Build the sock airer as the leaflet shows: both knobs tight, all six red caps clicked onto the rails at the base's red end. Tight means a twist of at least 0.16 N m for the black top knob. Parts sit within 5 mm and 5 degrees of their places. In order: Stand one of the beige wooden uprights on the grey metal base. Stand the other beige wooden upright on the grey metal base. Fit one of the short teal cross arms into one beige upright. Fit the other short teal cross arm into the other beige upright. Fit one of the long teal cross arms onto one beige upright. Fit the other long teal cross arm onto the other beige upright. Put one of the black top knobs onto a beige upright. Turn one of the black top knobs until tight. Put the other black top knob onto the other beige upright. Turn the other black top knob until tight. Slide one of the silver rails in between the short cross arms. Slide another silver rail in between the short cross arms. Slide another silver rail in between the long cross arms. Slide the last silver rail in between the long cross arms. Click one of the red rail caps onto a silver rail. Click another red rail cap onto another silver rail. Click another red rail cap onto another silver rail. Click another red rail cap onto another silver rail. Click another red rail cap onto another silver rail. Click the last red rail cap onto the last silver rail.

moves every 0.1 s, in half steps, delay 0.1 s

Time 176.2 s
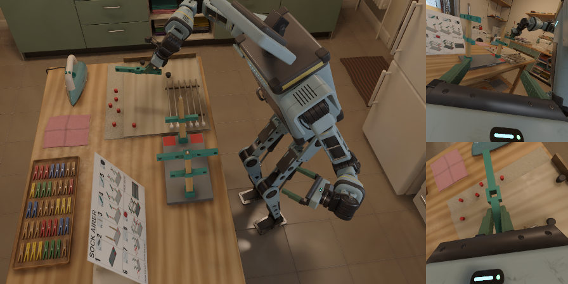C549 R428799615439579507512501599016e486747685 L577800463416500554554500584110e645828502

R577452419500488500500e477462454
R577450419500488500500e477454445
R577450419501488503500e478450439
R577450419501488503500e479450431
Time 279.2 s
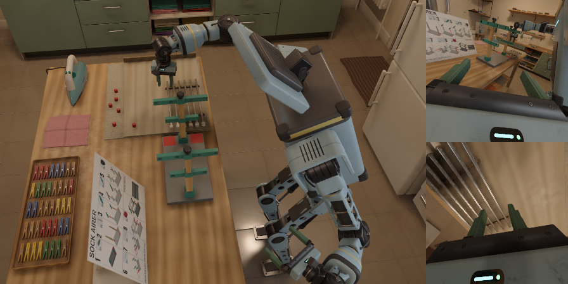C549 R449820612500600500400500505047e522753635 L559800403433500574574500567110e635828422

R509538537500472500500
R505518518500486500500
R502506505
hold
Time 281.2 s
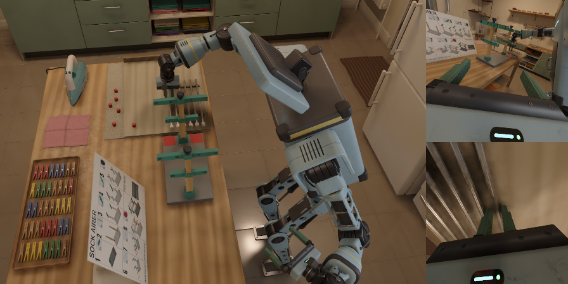C549 R451845617500600499401500486017e521764635 L559800403433500574574500567110e635828422

R502500501
hold
hold
R502474501 L480490506495504506460
R502442501e507474510 L455478512490508513460
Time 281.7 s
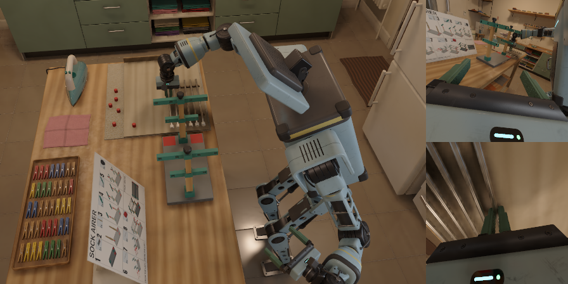C549 R450845617500600499401500486009e521764635 L559800403433500574574500567110e635828422

R499410497499500502500e514458513 L432466519487510518460
R500392496498500504500 L416458525485512524460
R496378494499500506500 L403454528481514527462
R501380494499500506500 L399454528479514526500
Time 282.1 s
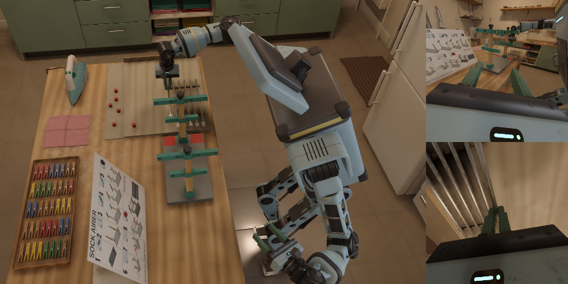C549 R450824616498600499401497486009e525756638 L543792407440499580578519559054e623831414

R498374490498500508500 L399452528478514528500
R500376491498500510500 L399454528480516528500
R499376488498500510500e513462501 L397454527480516528500
R498380479499500511500e503460495 L398454526480514528500
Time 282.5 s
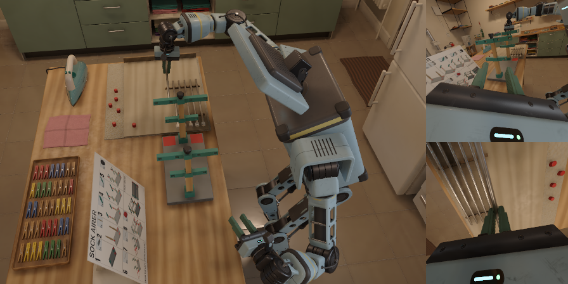C549 R450797615491600498401490486009e529749640 L521782413450500587578543545038e602829401

R500384462499500511500e499456488 L398454526480514528500
R504394444499500513500 L398456526480514528500
R507410422499500513500 L398456526481512527500
R509428400498500514500 L398454526479512526500
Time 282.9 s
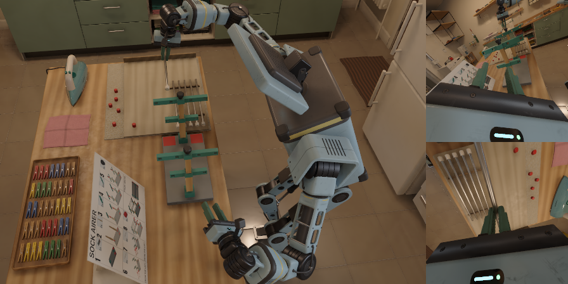C549 R451773605482598497403481487009e529741638 L499772419460504592571565528038e578821393

R510454388498500514500 L403458524479512526500
R511474380497500512500 L414462520482512525500
R513490376497498512500e476474467 L433470515487510518500
R513498376497498512500 L453480511492506512500
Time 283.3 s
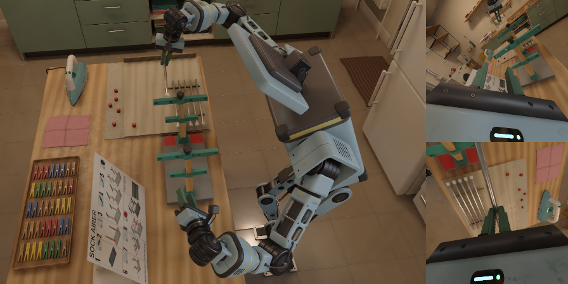C549 R453764580472596496405472487009e525735633 L479763424468511594560579511038e555808391

R513500376497500512500 L475490506497502507500
R513500376499500513500
R513500376499500513500e465470438
R513498376497500512500
